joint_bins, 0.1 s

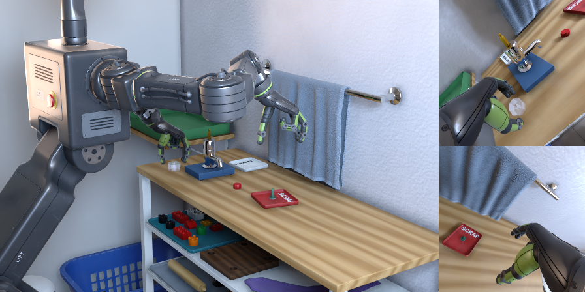R joints 106 82 -100 129 -118 79 -111, 420 -351 223, -1 1 -100, 94 -33 -1, 93, tips 15 -7 124, 24 101 125, 7 101 126, -10 40 66, -22 39 60. L joints 75 55 -106 126 28 -61 78, 414 165 38, 0 1 -100, -97 23 0, 56, tips 15 -12 124, 24 -82 125, 6 -83 126, -10 -40 66, -21 -39 59. Torso joints 377. Base. Camera -692 -1605 681, 57 78 -28, 81 -59 0

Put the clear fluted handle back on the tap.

128 128 128 128 128 128 128 245 128 128 128 128 128 128 128 128 128 128 128 128 128 128 128 126 128 128 126 126 129 129 149 128 128 128 128 128 128 128 128 128 128 128 128 128 128 128 128 128 128 128
